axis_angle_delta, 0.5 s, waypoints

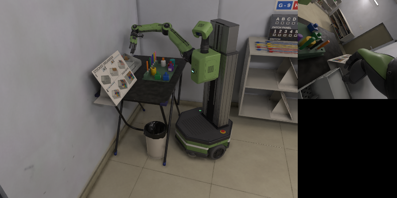R 496 -455 901, 44 12 -89, 19 96 22, 22, tips 15 28 125, 24 65 126, 7 66 125, -10 40 66. Base. Camera 1054 1443 1628, -29 -80 -53, -93 37 -6

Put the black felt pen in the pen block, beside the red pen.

position: -6.2 6.4 0.7; rotation: 0.02 -0.35 0.94 33.9; gripper: 2.2; thumb: 0.0 0.0 0.0; index: 0.0 0.0 0.0; middle: 0.0 0.0 0.0; ring: 0.0 0.0 0.0
base: 0.0 0.0 0.0
